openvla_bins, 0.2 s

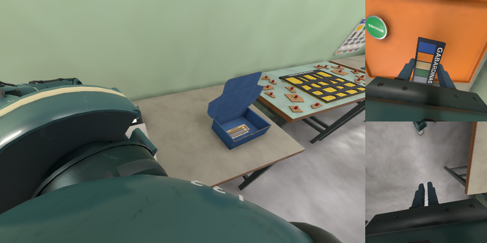R 474 213 205, 0 69 72, -37 -67 64, 9. L -493 -15 692, 0 70 72, -17 -71 69, 55. Base. Head 48 46. Camera 557, 0 -69 -72

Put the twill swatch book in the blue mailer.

128 128 128 128 128 128 22 155 118 110 128 128 128 105 128 128 128 128 128
